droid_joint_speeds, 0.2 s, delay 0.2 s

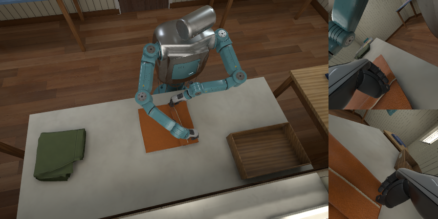R joints 85 28 -72 63 -79 67 122, 619 -130 43, 5 -1 -100, 10 99 -1, 9, tips 15 35 124, 21 58 125, 4 60 126. L joints 87 8 -93 105 74 -46 2, 353 -147 43, -1 -11 -99, 10 99 -11, 3, tips 15 -39 123, 21 -56 124, 4 -59 124. Torso joints 217. Base. Camera 920 -438 1208, -42 16 -89, 30 95 3

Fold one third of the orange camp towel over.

[-0.06, 0.04, 0.00, -0.02, 0.01, -0.03, -0.09, 0.90, 0.000, 0.000, 0.000, 0.000, 0.000, 0.000, 0.000, 0.000, 0.000, -0.07, 0.00, -0.04, -0.04, -0.06, 0.04, -0.03, 0.89, 0.000, 0.000, 0.000, 0.000, 0.000, 0.000, 0.000, 0.000, 0.000, 0.000, 0.000, 0.000, 0.00]
